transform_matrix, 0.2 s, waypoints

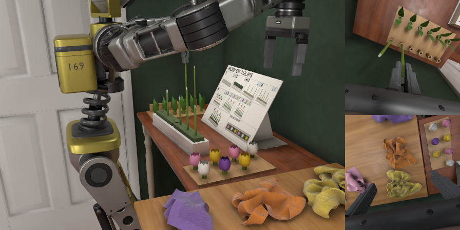R 418 -400 392, -8 0 -100, 0 100 0, 110. L 499 572 270, 0 0 -100, -99 -17 0, 7. Base. Camera -81 -1122 546, 27 91 -31, 96 -29 -4
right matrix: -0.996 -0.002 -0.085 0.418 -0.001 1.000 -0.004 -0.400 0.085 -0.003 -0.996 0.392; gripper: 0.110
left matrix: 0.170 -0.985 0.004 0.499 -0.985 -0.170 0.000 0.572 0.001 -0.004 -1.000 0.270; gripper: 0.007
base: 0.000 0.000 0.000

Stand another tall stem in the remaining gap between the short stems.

right matrix: -0.996 -0.002 -0.084 0.418 -0.002 1.000 -0.004 -0.400 0.084 -0.003 -0.996 0.393
left matrix: 0.281 -0.960 -0.004 0.482 -0.960 -0.281 -0.003 0.542 0.001 0.004 -1.000 0.302; gripper: 0.000
